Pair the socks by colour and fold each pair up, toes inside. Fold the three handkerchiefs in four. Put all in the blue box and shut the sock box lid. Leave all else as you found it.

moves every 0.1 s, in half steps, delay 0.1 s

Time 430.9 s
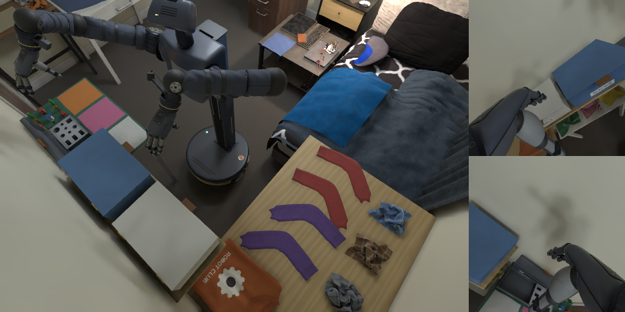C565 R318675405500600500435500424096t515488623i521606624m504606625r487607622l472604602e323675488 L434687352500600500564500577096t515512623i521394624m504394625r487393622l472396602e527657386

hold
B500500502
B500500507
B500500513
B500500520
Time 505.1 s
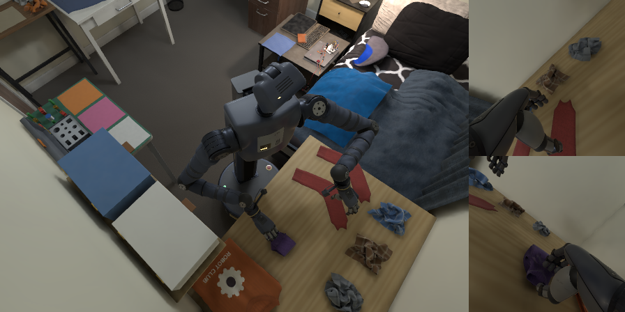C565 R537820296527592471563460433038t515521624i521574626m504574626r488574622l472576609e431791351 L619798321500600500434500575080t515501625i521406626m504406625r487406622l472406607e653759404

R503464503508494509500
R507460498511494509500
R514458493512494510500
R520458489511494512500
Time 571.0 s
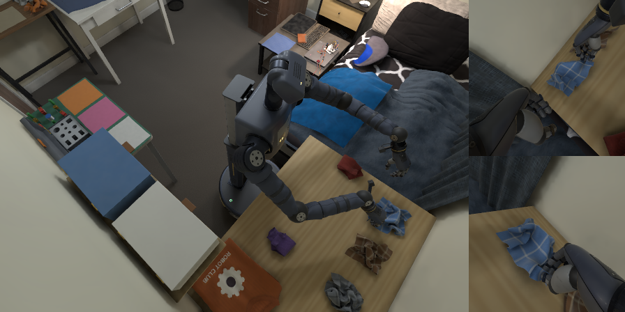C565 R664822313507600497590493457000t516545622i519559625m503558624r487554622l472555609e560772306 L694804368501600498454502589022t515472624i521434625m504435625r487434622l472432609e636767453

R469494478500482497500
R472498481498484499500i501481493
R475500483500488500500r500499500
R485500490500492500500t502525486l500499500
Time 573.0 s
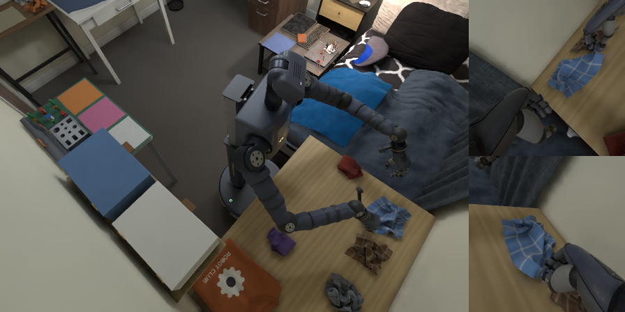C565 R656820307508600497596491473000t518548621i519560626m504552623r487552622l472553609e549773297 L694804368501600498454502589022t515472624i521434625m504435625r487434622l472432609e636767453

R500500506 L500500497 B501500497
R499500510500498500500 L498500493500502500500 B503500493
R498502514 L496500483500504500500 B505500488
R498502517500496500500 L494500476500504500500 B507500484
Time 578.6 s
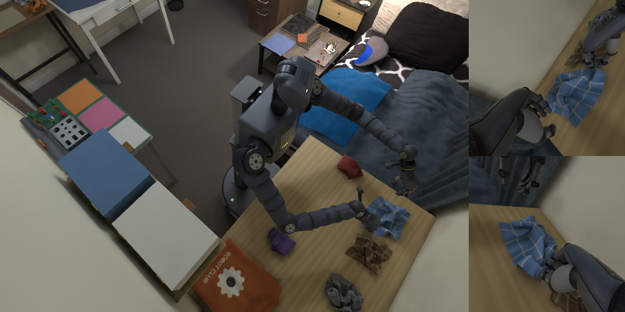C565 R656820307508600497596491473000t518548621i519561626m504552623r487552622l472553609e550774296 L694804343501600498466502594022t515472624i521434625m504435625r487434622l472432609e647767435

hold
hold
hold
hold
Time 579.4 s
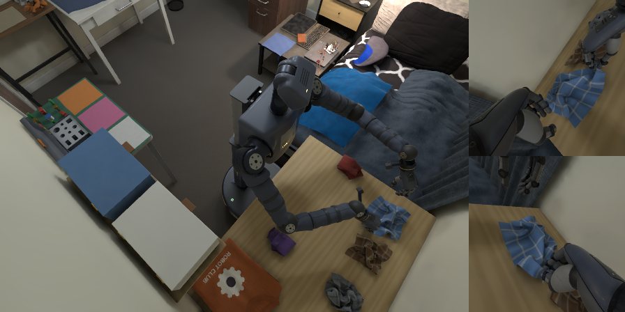C565 R656820307508600497596491473000t518548621i519561626m504552623r487552622l472553609e550774296 L694804343501600498466502594022t515472624i521434625m504435625r487434622l472432609e647767435

L497510497500514497500t500509500i500491500m500491500r500491500l500491500
L497514495500518497500
L495516493500522497500
L494520492500526494500
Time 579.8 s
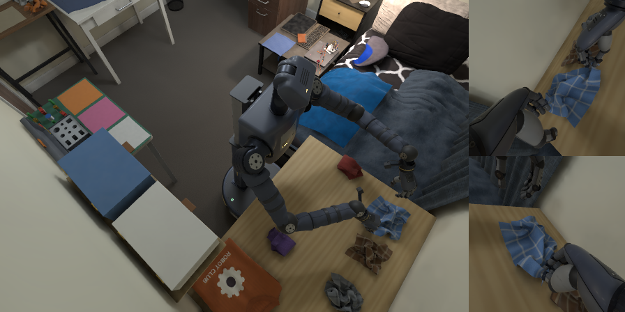C565 R656820307508600497596491473000t518548621i519561626m504552623r487552622l472553609e550774296 L694806342502600498476503597039t515480624i521426625m504426625r487426622l472424609e647768434

L494520492500528494500
L494522492500528494500
L494522492500528494500
L494522492498530496500
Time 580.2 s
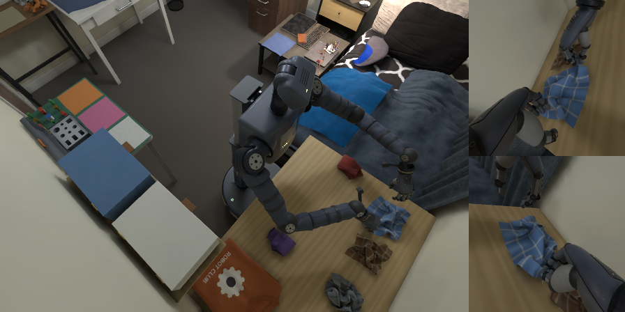C565 R656820307508600497596491473000t518548621i519561626m504552623r487552622l472553609e550774296 L693810341505600497495503600040t515481624i521426625m504426625r487425622l472423609e647768431

L495520493498528496500
L495520493501526496500
L495518493501524496500
L497514495500520497500
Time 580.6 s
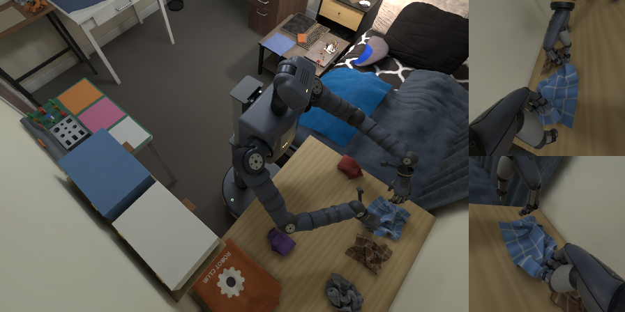C565 R656820307508600497596491473000t518548621i519561626m504552623r487552622l472553609e550774296 L692816339508600495519503598040t515481624i521426625m504426625r487425622l472423609e646768425

L495512496500514497500
L498506499498508499500
hold
L500498500
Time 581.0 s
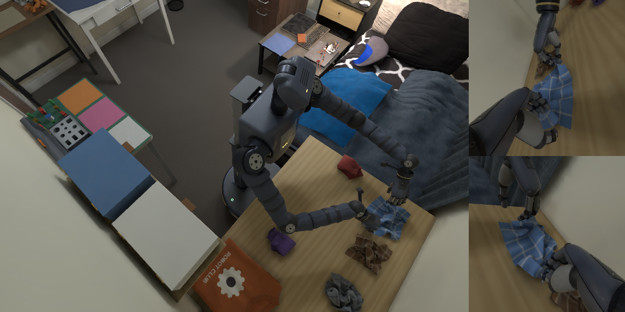C565 R656820307508600497596491473000t518548621i519561626m504552623r487552622l472553609e550774296 L691818338509599494528504596040t515481624i521426625m504426625r487425622l472423609e646768424

hold
hold
hold
hold
hold
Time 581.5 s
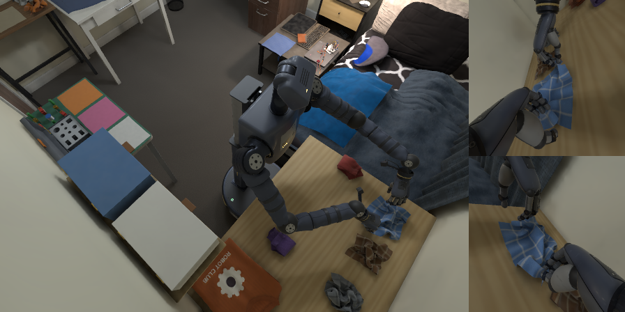C565 R656820307508600497596491473000t518548621i519561626m504552623r487552622l472553609e550774296 L691818338509599494528504596040t515481624i521426625m504426625r487425622l472423609e646768424

hold
hold
hold
L491506498
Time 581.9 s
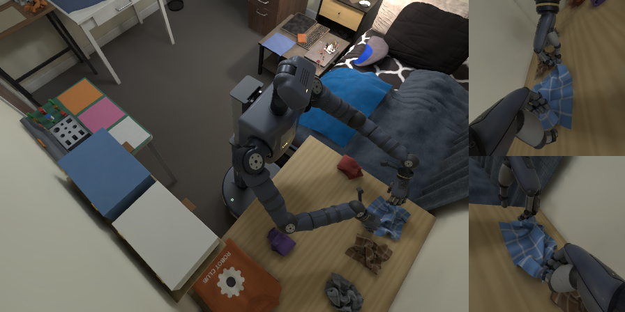C565 R656820307508600497596491473000t518548621i519561626m504552623r487552622l472553609e550774296 L691818338509599494528504596040t515481624i521426625m504426625r487425622l472423609e646768424

L484512494502502501500
L479518490500504503500
L479520490499504504500
L482526493
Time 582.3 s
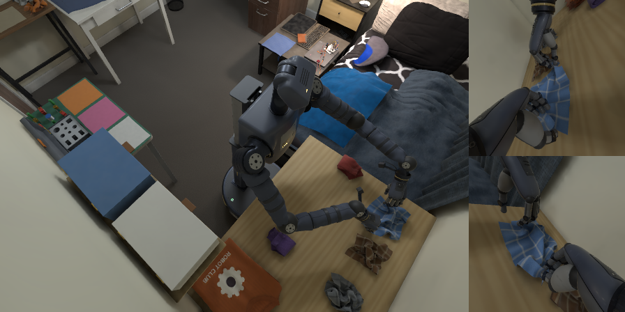C565 R656820307508600497596491473000t518548621i519561626m504552623r487552622l472553609e550774296 L688821337507600493529504595040t515481624i521426625m504426625r487425622l472423609e645769423

L491528495500502503500
L496530499
L498528499
L500526500
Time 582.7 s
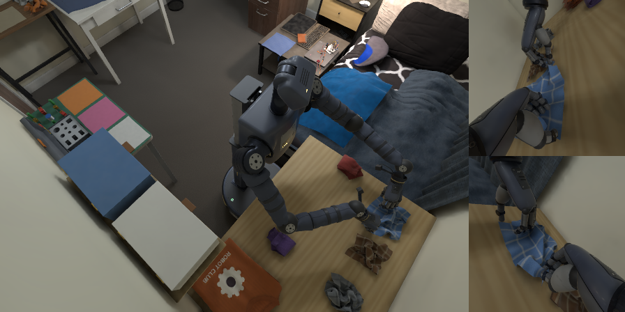C565 R656820307508600497596491473000t518548621i519561626m504552623r487552622l472553609e550774296 L686827336505600494531505595040t515481624i521426625m504426625r487425622l472423609e643771421

L500522500
L499512502
hold
Lt501495499i500501500r500505500l500505500
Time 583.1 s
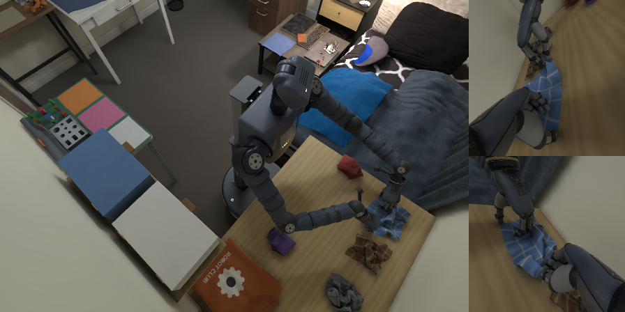C565 R656820307508600497596491473000t518548621i519561626m504552623r487552622l472553609e550774296 L686829336506600493530505595040t514481624i521426625m504426625r487425622l472423609e643771419

Lt501486498i500506500m500503500
Lt502478495i500510498m500505499
Lt502476494i500511498m500506499r500502500l500502500
L498506499t502488497i500506499m500505499r500504500l500504500
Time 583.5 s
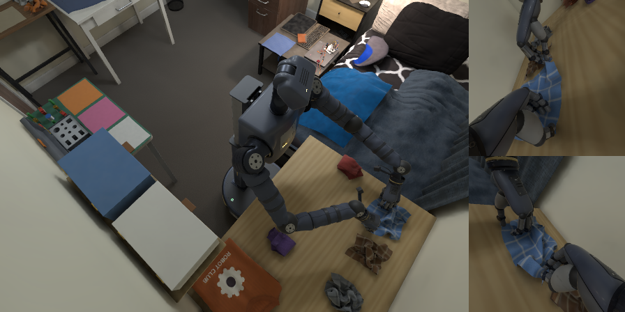C565 R656820307508600497596491473000t518548621i519561626m504552623r487552622l472553609e550774296 L686830336506600494530504595019t516465621i521433624m504430624r487430622l472428609e643771419

Lt499518504i500492502m500497501r500497500l500497500
Li500489502
Lt499515503i501490502m500498501r500498500l500498500
Lt499509502i501497501
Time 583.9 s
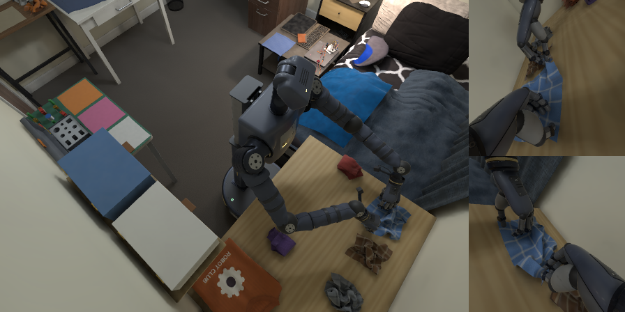C565 R656820307508600497596491473000t518548621i518561626m504552623r487552622l472553609e550774296 L685830335505600493531505595029t515471623i521427625m504428625r487428622l472426609e642771419

Lt500505502i500504500m500503500r500503500l500503500
Lt500498500i500504499m500501499r500504500l500504500
Lt501485497i499509498m500504499r500504500l500504500
Lt502476492i499513497m500507498r500503500
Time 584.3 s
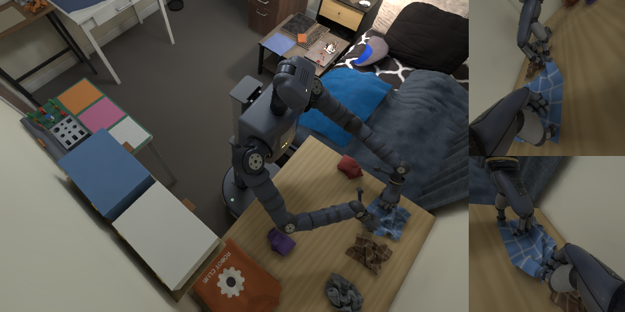C565 R656820307508600497596491473000t518548621i518561626m504552623r487552622l472553609e550774296 L686830336506600494530504595022t516469623i521432625m504431624r487433622l472431609e642771419

Lt502481494i500510498m500506499r500502500l501502500
Lt500494498i500505499r500503500l501504500
Lt498523507i501490503m500495502r500497500l500497500
Lt498521507i501491503m500497502r500498500l500498500
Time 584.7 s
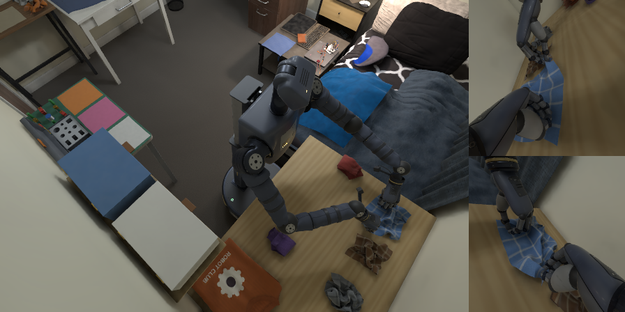C565 R656820307508600497596491473000t518548621i518561626m504552623r487552622l472553609e550774296 L686830336505600493530505595005t516457620i521440623m504436624r487435622l473433609e642772419

Li501490503
Lt500503501i500498500r500506500l500506500
Lt500496499i499504499m500501499
Lt501491498i499507498m500503499
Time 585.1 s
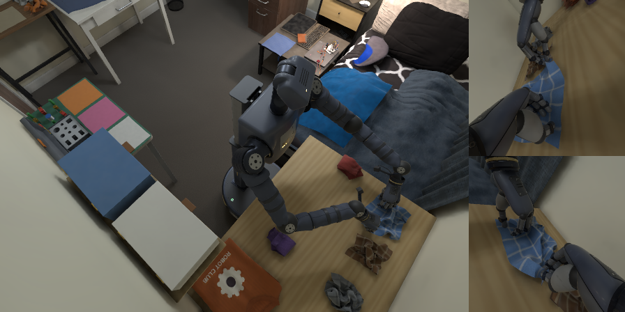C565 R656820307508600497596491473000t518548621i518561626m504552623r487552622l472553609e550774296 L686830336506600493530505595018t515466623i521433625m504434625r487436622l472434609e642771419

Lt501490497i500507498
Lt501492498i500505499
Lt500499500i500501500r500501500l500501500
Lt499514504i500495502m500499501r500497500l500496500
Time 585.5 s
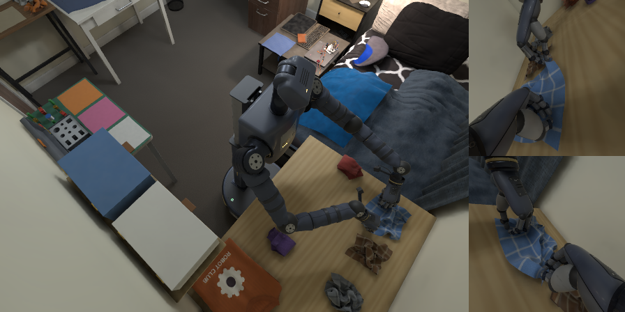C565 R656820307508600497596491473000t518548621i518561626m504552623r487552622l472553609e550774296 L686830336505600493530505595003t516456621i521441623m504437624r487439622l472437609e642772419

Li500494503l500496500
Lt499512503i501493503r500497500
Lt499511502
Lt499510502i501495501
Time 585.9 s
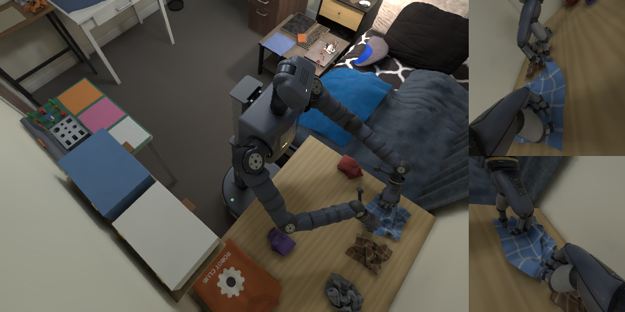C565 R656820307508600497596491473000t518548621i518561626m504552623r487552622l472553609e550774296 L686830336505600493530505595015t515466623i521436626m504436625r487436622l472433609e642771419

Lt499509502
Lt499509502
hold
Lt500509501i499501499
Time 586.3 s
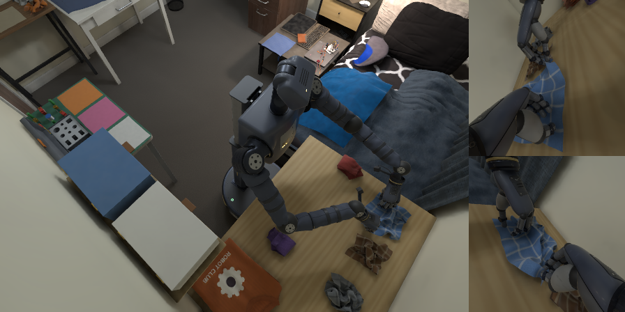C565 R656820307508600497596491473000t518548621i518561626m504552623r487552622l472553609e550774296 L685830335506600493531505595020t515469624i522433626m504436625r487435622l472433609e642771419

Li499503499
Lt500509502
Lt500507502r500501500l500502500
Lt500498500i500502500m500501500r500505500l500506500
Lt501492498i500505499m500503499r500506500
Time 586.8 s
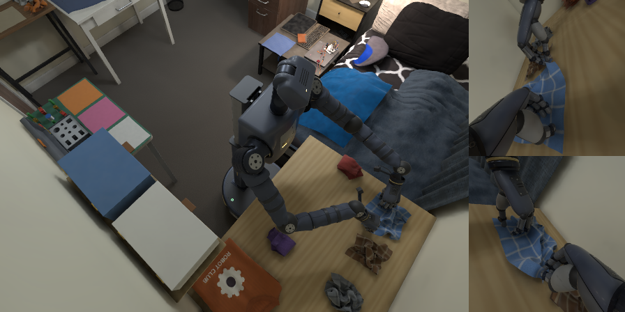C565 R656820307508600497596491473000t518548621i518561626m504552623r487552622l472553609e550774296 L685829335506600493531505595020t515470624i521436625m504436625r487436622l472434609e643771419

Lt501492498i500505499l500504500
Lt500496499i500503499l500502500
L497506497t500499500i501500500r500501500
L497506497t500502501m500500501r500501500l500501500
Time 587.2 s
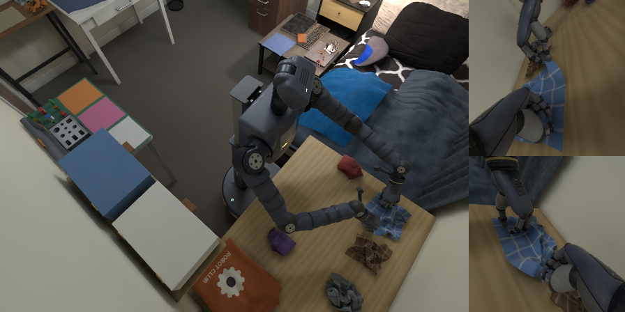C565 R656820307508600497596491473000t518548621i518561626m504552623r487552622l472553609e550774296 L686830336506600493530505595010t515464623i521440624m504439624r487441622l472439609e643771419

Lt500502501i500498501
Lt500506502i500496501m500497501r500493500l500493500
Lt500507501
Lt500508501
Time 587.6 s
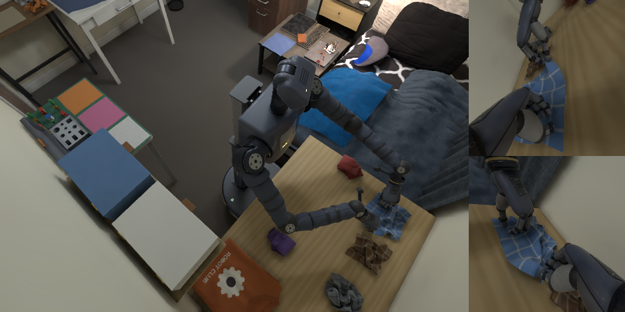C565 R656820307508600497596491473000t518548621i518561626m504552623r487552622l472553609e550774296 L686830336506600493530505595014t515466624i521437625m504437625r487438622l472436609e642771419

hold
L502508504t500508502
hold
Lt501508502i499499500
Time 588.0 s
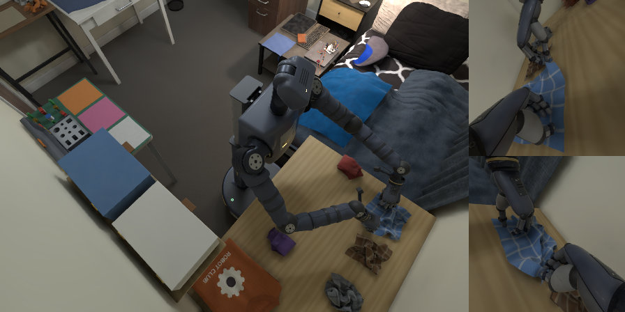C565 R656820307508600497596491473000t518548621i518561626m504552623r487552622l472553609e550774296 L685830335506600493531505595017t515468623i521437625m504436626r487435622l472433609e642771419

hold
Lt501509502
hold
Lt500510502
Li501500500
hold
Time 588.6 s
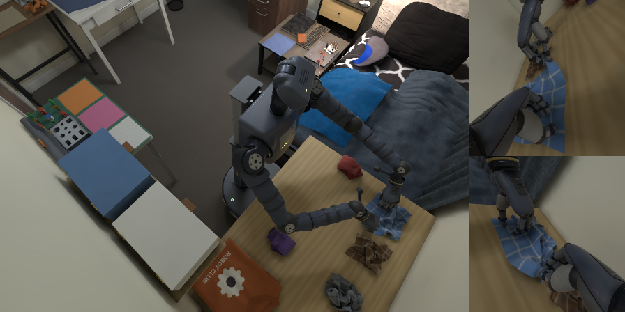C565 R656820307508600497596491473000t519548621i518561626m504552623r487552622l472553609e550774296 L685829335506600493531505595019t515470624i520436625m504436626r487435622l472433609e642771419

hold
Lt500509502
hold
Lt500509502
hold
